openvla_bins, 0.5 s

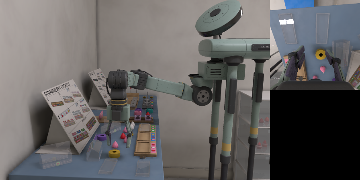R -64 204 1020, 0 99 16, -99 -2 13, 65. Base. Camera 447, 1 -99 -16

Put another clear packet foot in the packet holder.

128 128 128 128 128 128 139 128 152 128
